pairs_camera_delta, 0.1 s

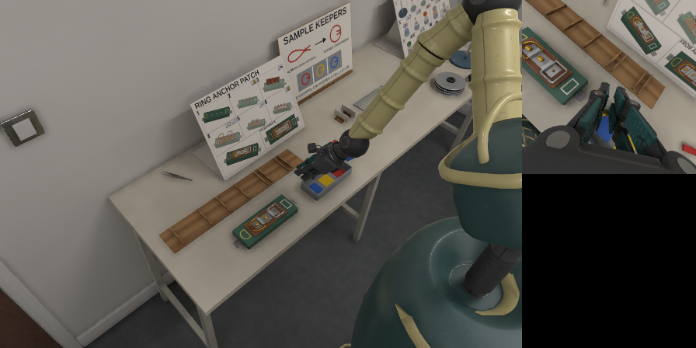R 143 -7 1382, -56 36 75, 36 -71 61, 11. Camera 1943, 0 -66 -75

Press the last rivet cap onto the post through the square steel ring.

position x=-27 y=+18 z=-14 rotation rx=+0.0 ry=-6.0 rz=-6.9 grip=-11
